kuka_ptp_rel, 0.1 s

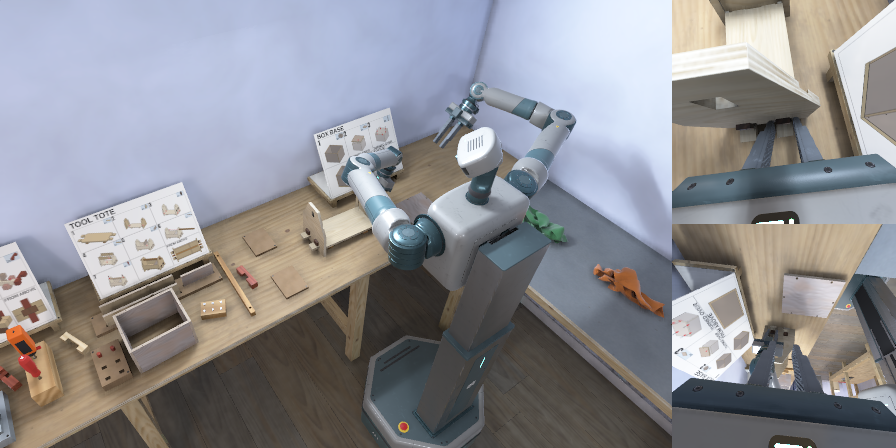R joints 105 74 -101 98 131 -76 -67, 553 -373 1182, 3 64 -76, -100 5 -1, 30. L joints 85 -12 -114 59 88 -91 -19, 621 -61 916, 2 42 -91, 100 -4 0, 34. Torso joints 813. Base. Camera -547 939 2342, 57 -41 -71, -56 -83 3

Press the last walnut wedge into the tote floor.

L: PTP_REL {A1 -0.01, A2 0.09, A3 0.04, A4 0.05, A5 -0.01, A6 0.11, A7 -0.03}
L: GRIP(38.4)
